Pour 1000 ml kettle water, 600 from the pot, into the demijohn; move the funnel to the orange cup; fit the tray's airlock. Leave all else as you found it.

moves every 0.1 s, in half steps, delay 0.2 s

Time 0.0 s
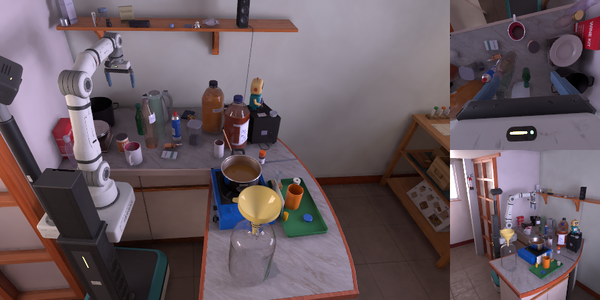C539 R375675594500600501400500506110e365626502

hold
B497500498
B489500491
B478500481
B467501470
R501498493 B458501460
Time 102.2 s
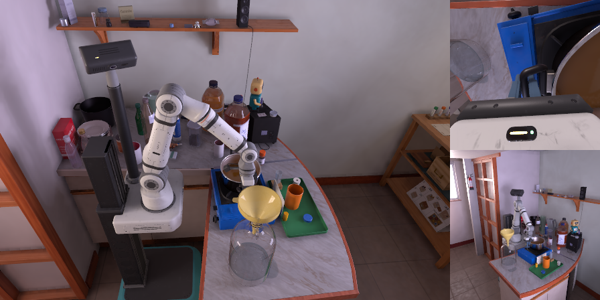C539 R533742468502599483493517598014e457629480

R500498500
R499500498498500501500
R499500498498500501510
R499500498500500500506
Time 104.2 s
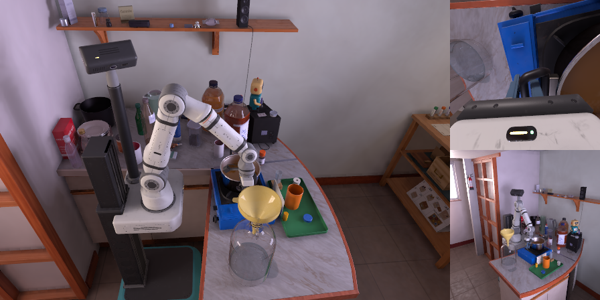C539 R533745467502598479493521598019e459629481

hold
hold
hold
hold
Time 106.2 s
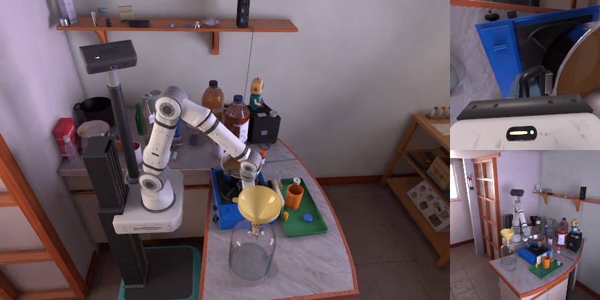C539 R532737473499598521493479597014e457629476

R497478503513502501500
hold
R500492504516500502500
hold
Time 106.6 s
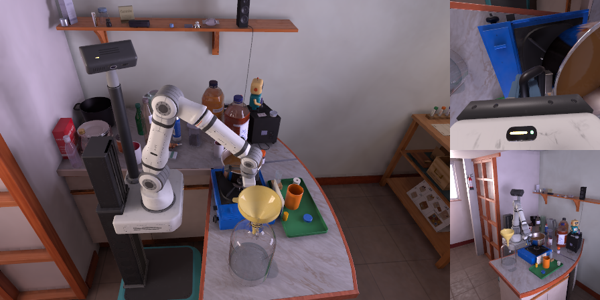C539 R532733473499598522494478597014e455628476

R497490499516500502500
R498492501513500501500
hold
R497492503514500503500
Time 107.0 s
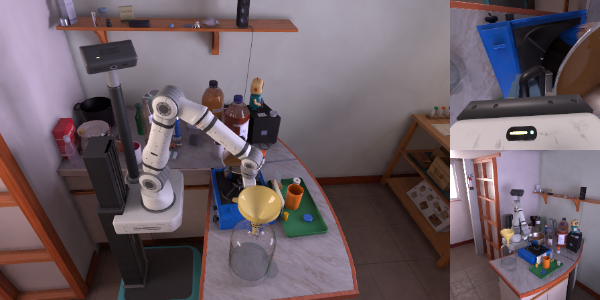C539 R533733473499597525493475597014e456628476

R496492502514500503500
R497492503516500502500
R498492501
hold
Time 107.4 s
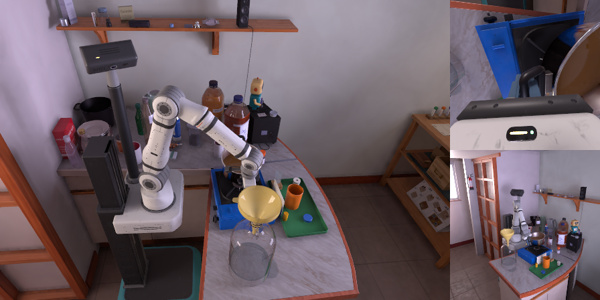C539 R532733473499596527493473596014e456628475

hold
hold
R495490504
R496490506
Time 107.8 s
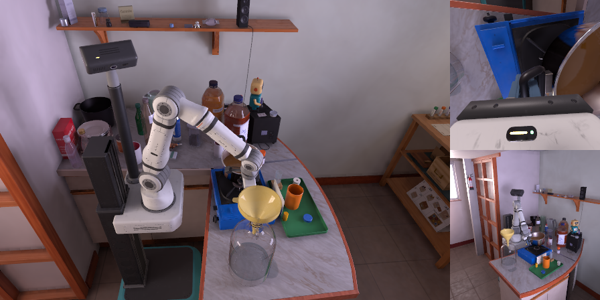C539 R533733473499596527493473596014e456628475

R496490506
hold
hold
R496472500507502501500
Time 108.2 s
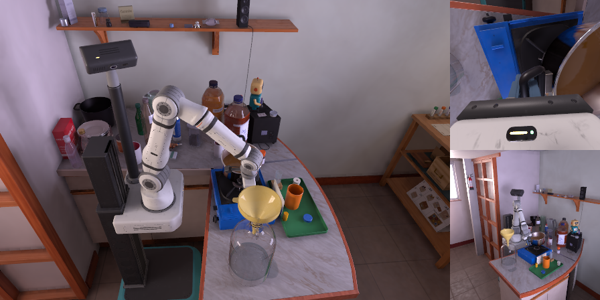C539 R532733473499596527493473596014e456628475

R495454498500504500500
R493438499496506500500
R491434500496510500500
R493432499498516501500
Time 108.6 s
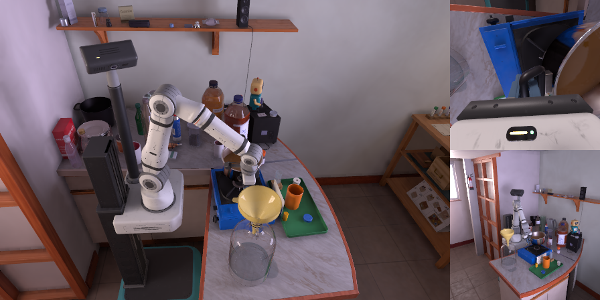C539 R532727473500598519495481598014e451627477

R496434500503522501500
R496436500507528501500
R496440500510532502500
R496442500512536502500
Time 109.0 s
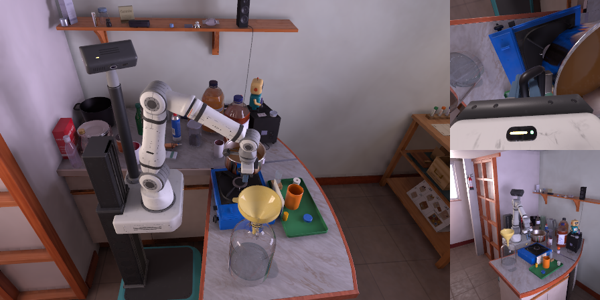C539 R531715472502599512510488599014e443626479

R495442498511536500500
R497442497510536498500
R496442500512534497500
R496444500512534497500
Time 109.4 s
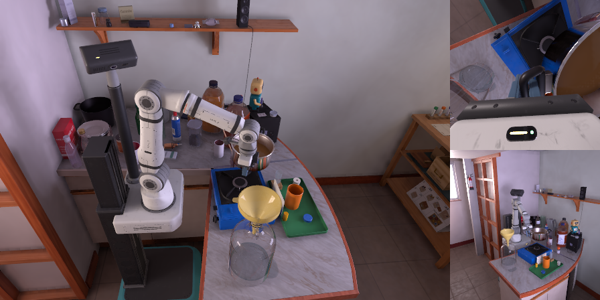C539 R530705471504599510536490593014e439625480

R497442497512534497500
R498444496511534495500
R498444496511534495500
R498446494509536496500
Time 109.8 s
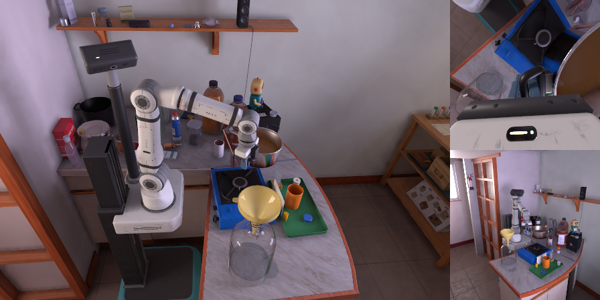C539 R529695470505599509558490580014e436625481

R498446494508534494500
R499446494509534492500
R497446493509534492500
R499448492509534492500
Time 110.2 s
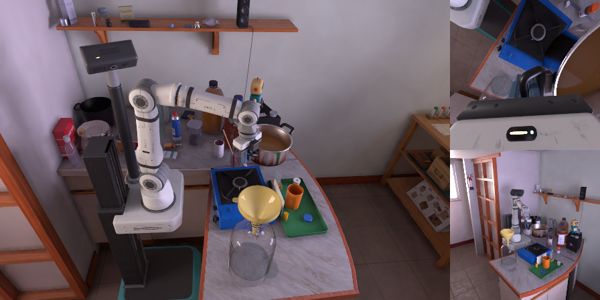C539 R529686468505600507577491563014e434625481

R498450490507534491500
R498452490507534491500
R495454489507534491500
R497456488507534491500
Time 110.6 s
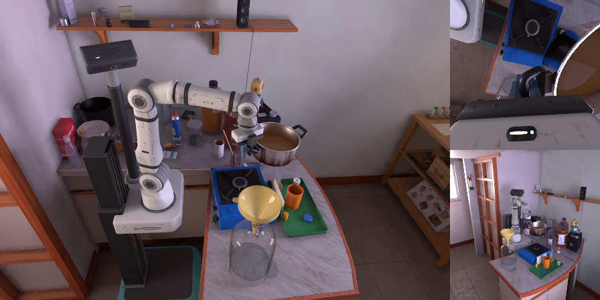C539 R528677466506600506591492540014e434625481

R497460488507534491500
R494462487506534489500
R494464487504534489500
R494464485504534489500
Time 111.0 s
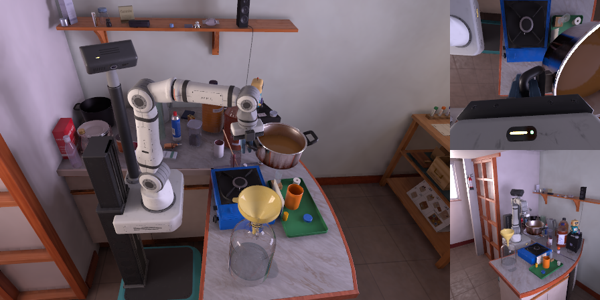C539 R527671463506600506599493515014e434625481

R494466485503534488500
R493468483503534488500
R491466484502534488500
R493468483502534488500
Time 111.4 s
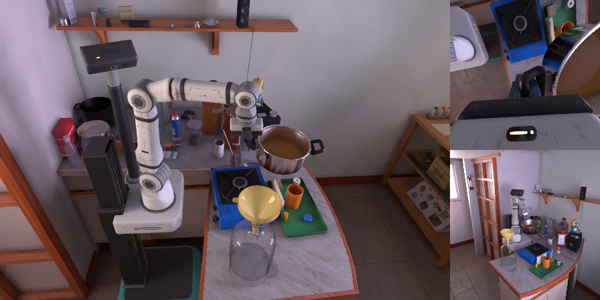C539 R525666460507600506599494489014e434625481

R493468483502534488500
R493468483500534489500
R493468483499532487500
R493470483499530487500
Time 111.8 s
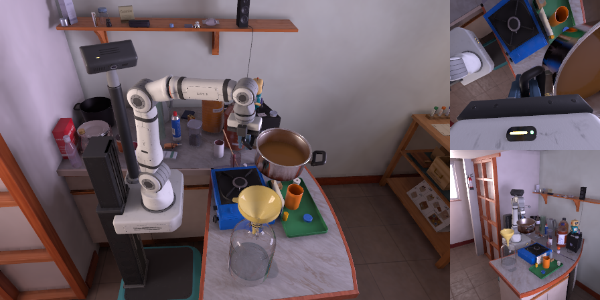C539 R524661457507600506593496464014e434625481

R492470482503526486500
R490474482504518485500
R492478482505510482500
R491482484507504482500
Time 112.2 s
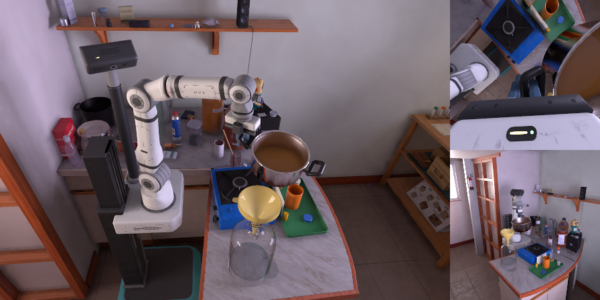C539 R522657453510599510584497446014e433625481

R491484484507502482500
R492486486507502482500
R494486487499504478500
R495486489494502476500
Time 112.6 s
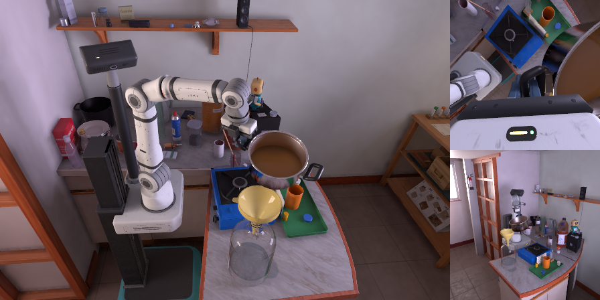C539 R520655451516597520583498444014e432625481

R494486492492502477500
R494488492498500479500
R496488491501500482500
R496488491499500483500
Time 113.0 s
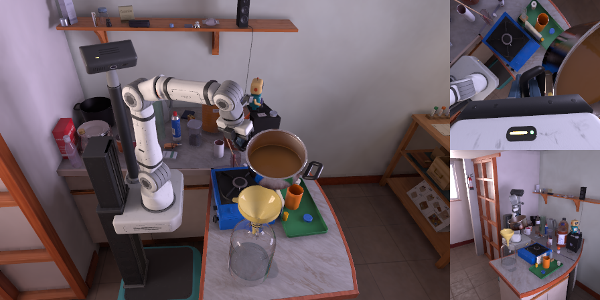C539 R519655449524595521582492443014e429625483

R497488493499502483500
hold
R498490496494500487500
hold
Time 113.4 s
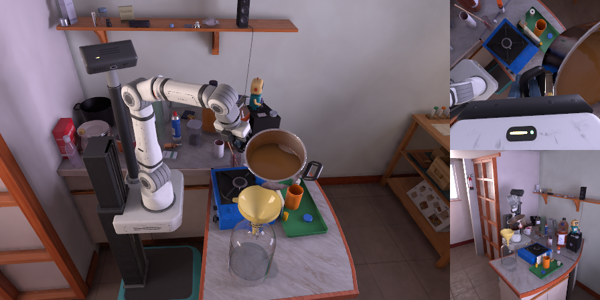C539 R519654448528593525581491442014e428625483

hold
R499490498493500488500
hold
hold
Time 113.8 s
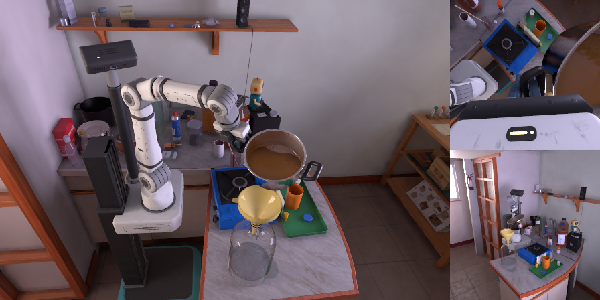C539 R519654448528593525581490443014e428625484

hold
R501490497493500488500
hold
hold
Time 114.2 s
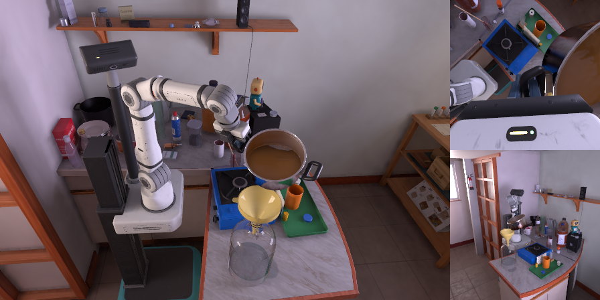C539 R519654448529593525581490443014e428625484

hold
hold
hold
hold
